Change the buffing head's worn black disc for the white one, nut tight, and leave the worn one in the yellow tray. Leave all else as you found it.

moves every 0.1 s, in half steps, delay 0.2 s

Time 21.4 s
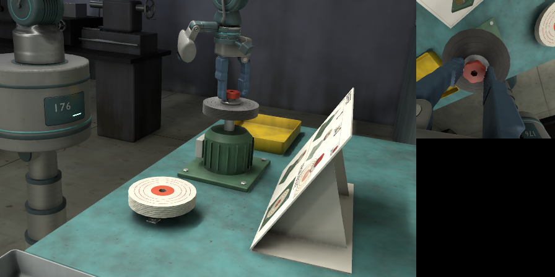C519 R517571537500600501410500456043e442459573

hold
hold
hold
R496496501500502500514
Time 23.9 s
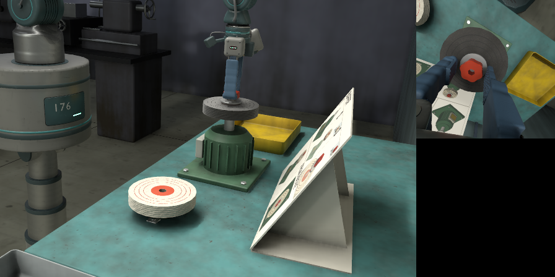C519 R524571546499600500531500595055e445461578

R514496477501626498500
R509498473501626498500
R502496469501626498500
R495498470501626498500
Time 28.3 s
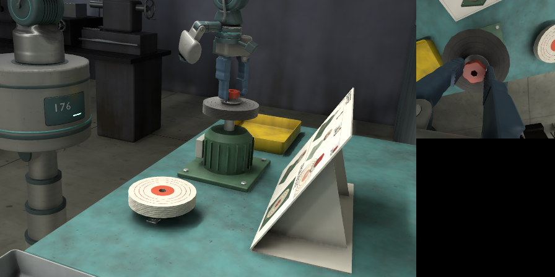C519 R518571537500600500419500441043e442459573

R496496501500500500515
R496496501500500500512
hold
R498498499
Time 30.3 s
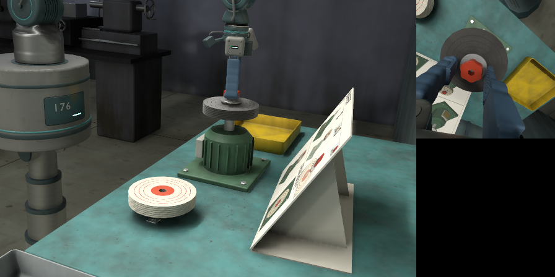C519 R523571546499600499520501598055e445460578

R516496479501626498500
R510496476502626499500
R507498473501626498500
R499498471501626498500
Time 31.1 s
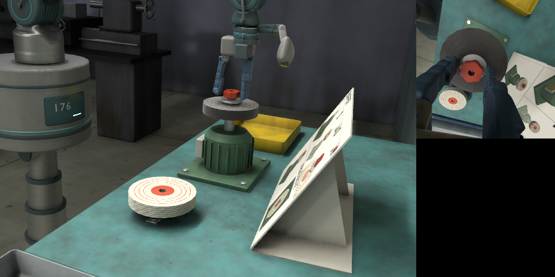C519 R528571537500600500592500461055e448467573

R473496485500622500500
R476496496500594500500
R482498506500562500460
R490496508500530500460
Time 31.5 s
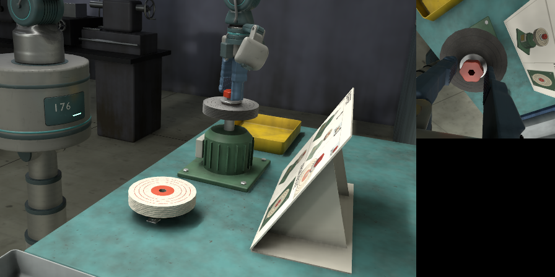C519 R524571533500600500531500405055e446465571

R495498503500510500460
R498498501500500500490
R498498499500494500490
R502498501500474500490
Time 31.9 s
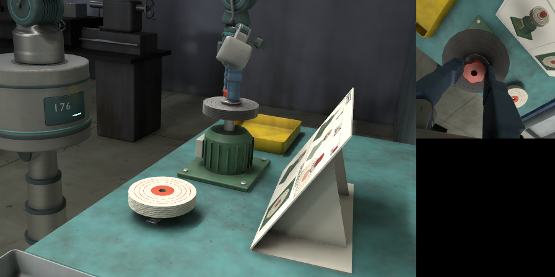C519 R523571534500600500511500401043e445464572

R505498503499450502500
R511496507499416502500
R515496512498392499500
R514496516498378499500
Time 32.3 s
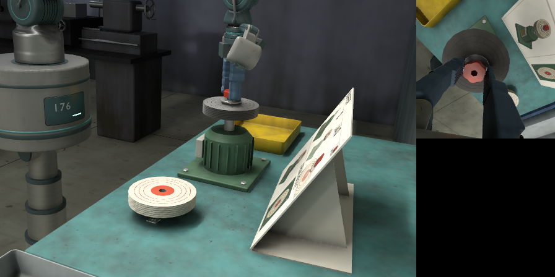C519 R524571535500600500534500406043e445465572

R511496520500376500500
R507496522500376500500
R502496523500376500500
R496498524500374500500
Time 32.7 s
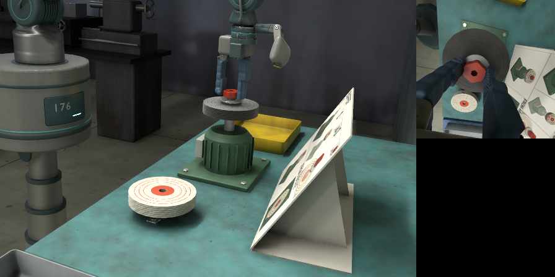C519 R527571538500600499593500463043e447466573

R492498525500374500500
R486498521499376502500
R482496520499376502500
R479496515499376502500
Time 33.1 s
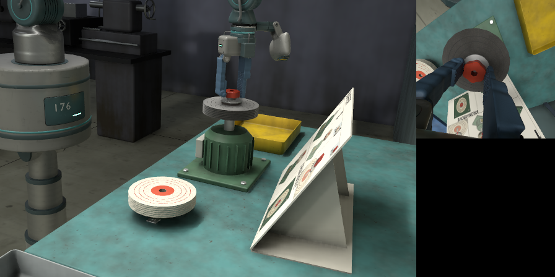C519 R527571542501600499588500548043e447464575

R476494512499376504500
R474494506497376503500
R473492501497376503500
R474490495497376503500
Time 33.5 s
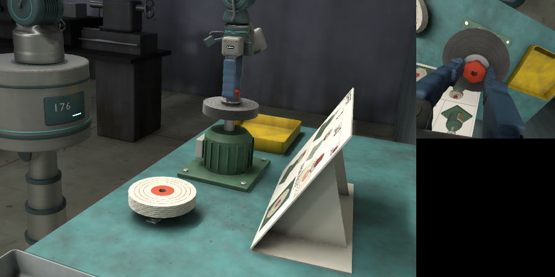C519 R523570545501600500520499598043e445460577

R475490492495376503500
R477490486496374501500
R482490483496374501500
R485490479494374500500
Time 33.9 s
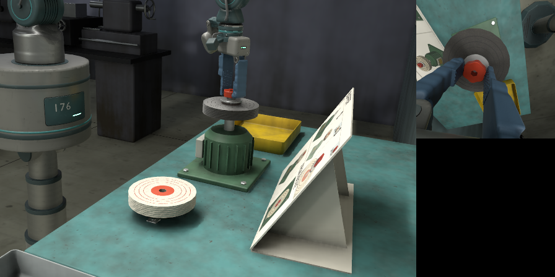C519 R519570544500600501438499579043e442458577

R489490479494376498500
R495490478496376499500
R500492477498380499500
R503496480498400501500
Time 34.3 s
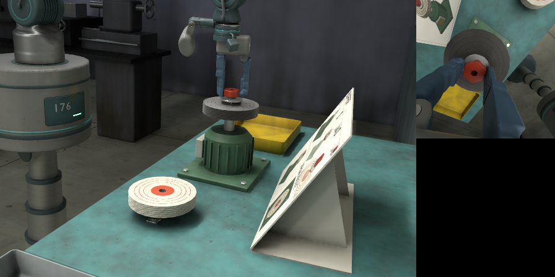C519 R517569540500600500400500503043e441457575

R504494486498426499500
R500494494498460499500
hold
hold
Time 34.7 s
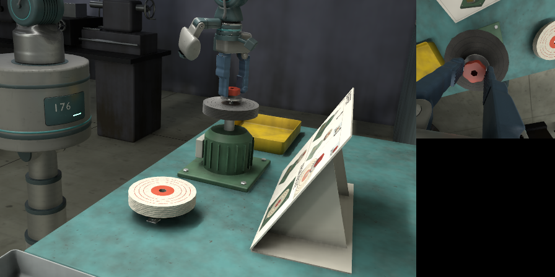C519 R518569537500600500418500442043e441459573

hold
R498486501
R498474501
R498460501
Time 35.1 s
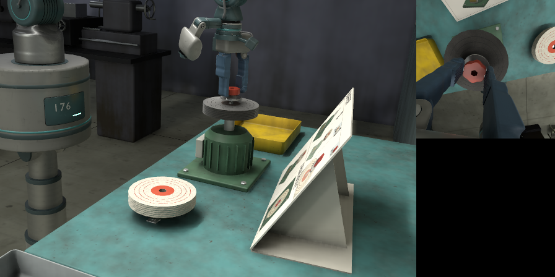C519 R518569536500600500420500441043e441459573

R494456498500504500500
R489462495500524500500
R482474491502552499500
R472486487502582499500
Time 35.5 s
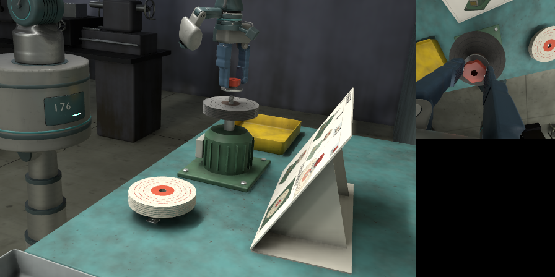C519 R517562536500600499418500442043e439456574

R465492483502600499500
R461496482502610501500
R463496482502614501500
R464496480500614500500
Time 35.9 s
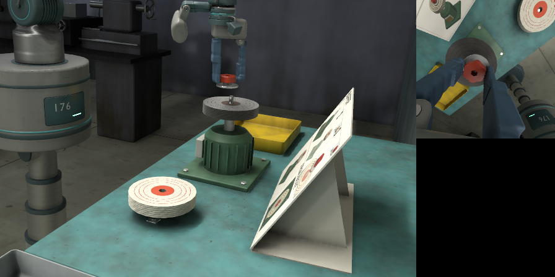C519 R512560534501600500400501497043e436453574

R464498480500614500500
R464502480501614498500
R464504480502614499500
R464508478502614499500
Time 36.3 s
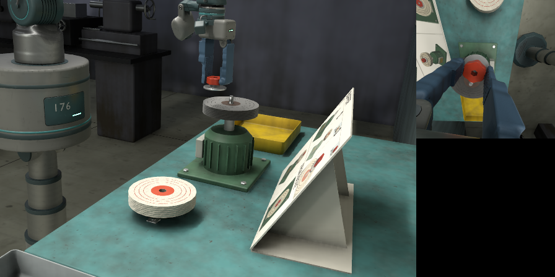C519 R506560530500600500428500570043e432450572

R466512479501616498500
R469520475500616500500
R469526475500614500500
R470534472501614498500
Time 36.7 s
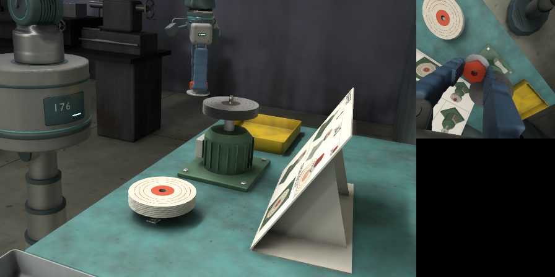C519 R499562525500600500501500600043e429449570

R473540468499616498500
R474550466501616498500
R476562465500614500500
R477568463501614498500
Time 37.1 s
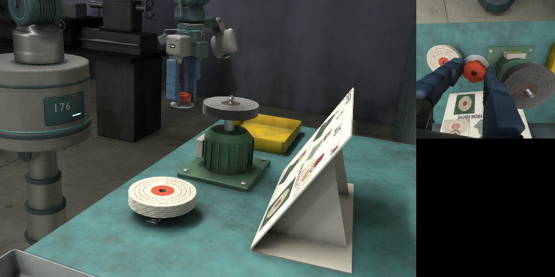C519 R494570519500600500573500568043e429451566

R479576463498612499500
R479592468498602499500
R484610473498586499500
R490620483499552498500
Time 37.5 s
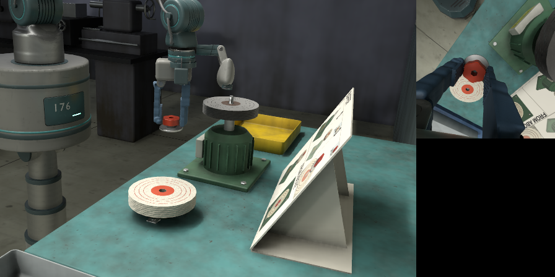C519 R490585511500600500600500496043e431458558

R496614493499522498500
R498594501
R499570504
R499548504
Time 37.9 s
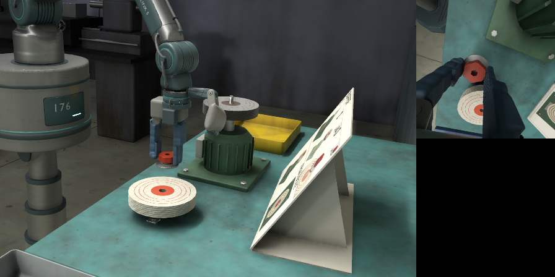C519 R488609508500600500594500465043e437472551

R499536502
R500526500
R499522502
R499510502
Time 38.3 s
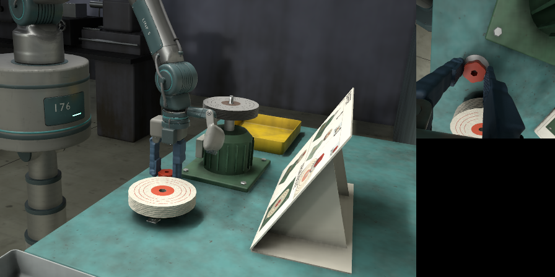C519 R488619508501600500594499465043e440480548

hold
hold
R498504501500502500515
R498504501500502500513
hold
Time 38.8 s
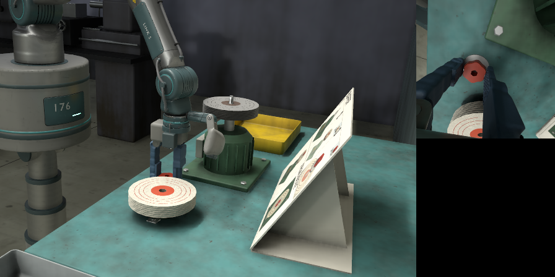C519 R488621508500600500594500465043e441483547

hold
R499490502
R504482501
R504470499
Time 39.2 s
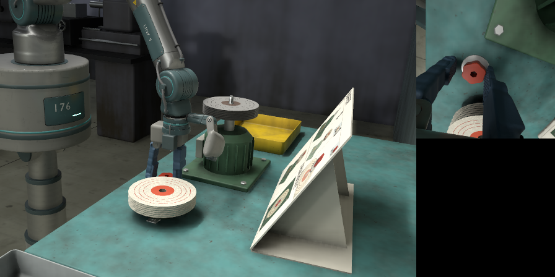C519 R488622508500600500593500464056e441483547

R504458499
R503442505497500497500
R501426513490500489500
R502416525481504477500
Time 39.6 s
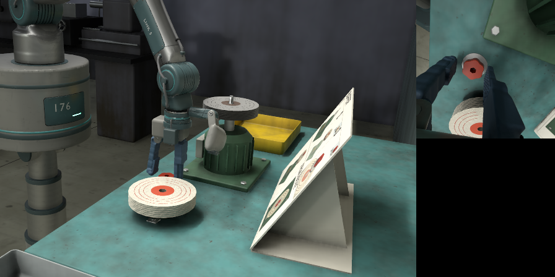C519 R489617508500600500593500464056e440480548

R503410538471506461500
R505410551464508449500
R506408557462506440500
R510416558464502439500
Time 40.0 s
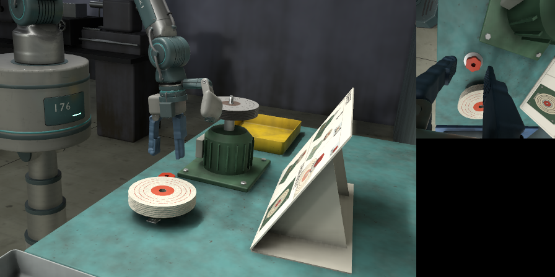C519 R490602512515598487591481463056e434462556

R512424559469500438500
R519436563471496437495
R522446566473492435500
R524458568477488436491
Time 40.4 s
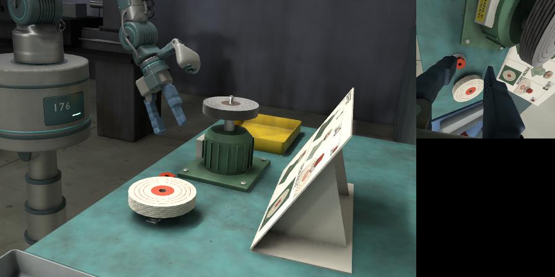C519 R491585523552578464573438471056e426447568

R525466571480484435500
R524474568483482438496
R521482561487482445500
R517486546491484456500
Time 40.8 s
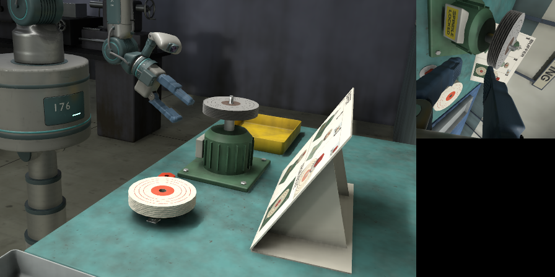C519 R496575537581541459540409488047e434454568

R510492532493488469500
R504496516496492483500
R500500506
hold
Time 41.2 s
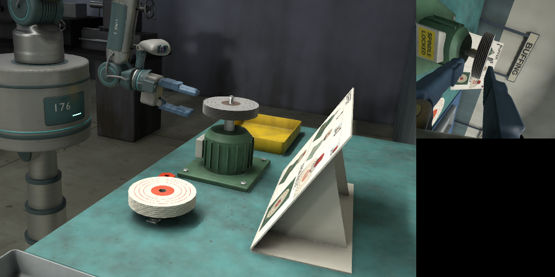C519 R500572547593512466512401497043e445470564

hold
hold
hold
hold
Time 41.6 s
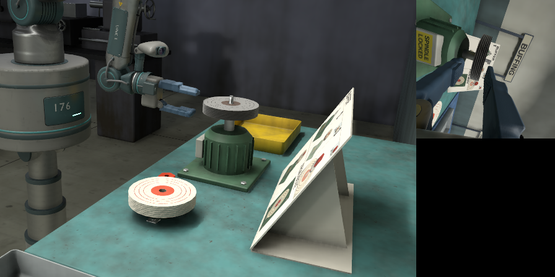C519 R500573547594509468509400497043e446472563

R500498500
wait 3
R498498501
hold
hold
R514498493500502494500
R531500485498502491500
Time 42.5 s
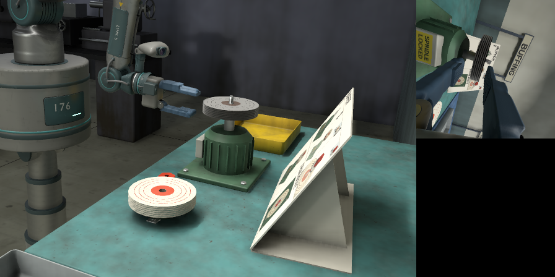C519 R500573547594509468509400497043e446473563

R549500480497500489500
R551500480495500488500
R539504485496500491500
R520508493
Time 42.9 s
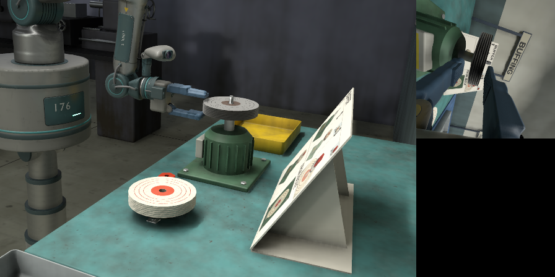C519 R507573544594503467503400499043e448476563

R507506498
hold
hold
R498498501500500500460
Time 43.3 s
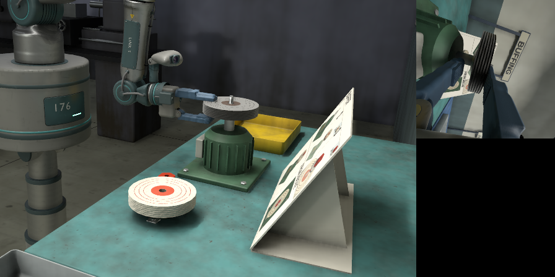C519 R512575543594499467499400500043e451480563

R498498501500500500460
R498498501500500500460
R498498501500500500461
hold
hold
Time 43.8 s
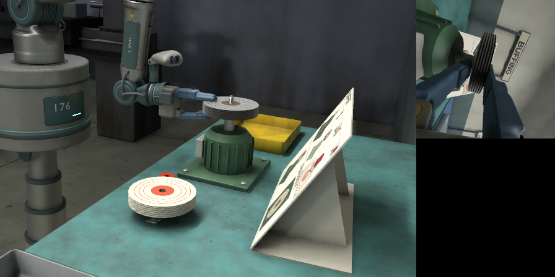C519 R512575543594500467500400500026e451480563

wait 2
R498488501
R498476501
R496454499
R496438499
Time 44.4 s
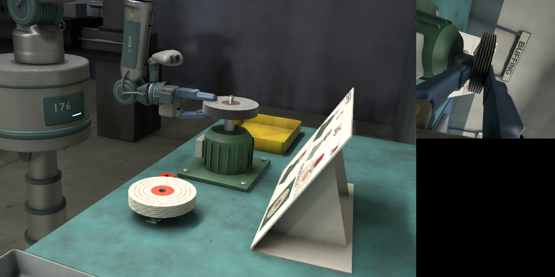C519 R512574543594500467500400500026e451480564

R496426499
R499424504
R511436521501496498500
R527458546500492500500
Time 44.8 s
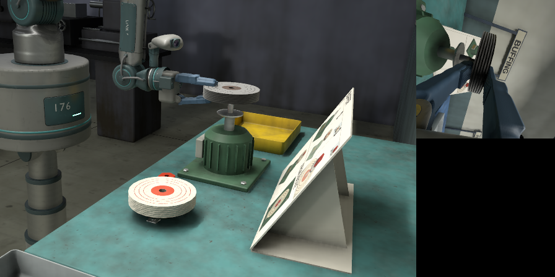C519 R512562543594500467500400500026e446469566

R548482577499488502500
R563498601501484504500
R569510615502482507500
R571516618503482511500
